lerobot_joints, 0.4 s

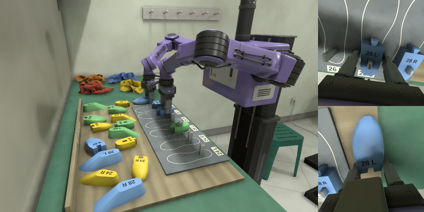R joints 125 73 42 128 -65 -87 72, 394 -288 847, 0 0 -100, 6 -100 0, 54. L joints 107 0 71 99 -51 -82 -64, 365 -96 868, 0 0 -100, 0 -100 0, 59. Torso joints 696. Base. Camera 683 731 1249, -30 -87 -38, -95 32 1
{"right_j1.pos": 125.2, "right_j2.pos": 73.0, "right_j3.pos": 42.1, "right_j4.pos": 127.6, "right_j5.pos": -65.3, "right_j6.pos": -86.6, "right_j7.pos": 72.2, "right_grip.pos": 57, "left_j1.pos": 107.3, "left_j2.pos": 0.5, "left_j3.pos": 70.6, "left_j4.pos": 98.7, "left_j5.pos": -51.2, "left_j6.pos": -81.9, "left_j7.pos": -64.4, "left_grip.pos": 62, "t1.pos": 695.6, "forward.pos": 0.0, "left.pos": 0.0, "turn_left.pos": 0.0}

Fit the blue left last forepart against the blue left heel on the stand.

{"right_j1.pos": 127.8, "right_j2.pos": 71.4, "right_j3.pos": 43.3, "right_j4.pos": 128.3, "right_j5.pos": -61.0, "right_j6.pos": -89.2, "right_j7.pos": 74.5, "right_grip.pos": 47, "left_j1.pos": 111.9, "left_j2.pos": 8.1, "left_j3.pos": 72.9, "left_j4.pos": 99.8, "left_j5.pos": -46.5, "left_j6.pos": -87.1, "left_j7.pos": -67.2, "left_grip.pos": 62, "t1.pos": 695.9, "forward.pos": 0.0, "left.pos": 0.0, "turn_left.pos": 0.0}
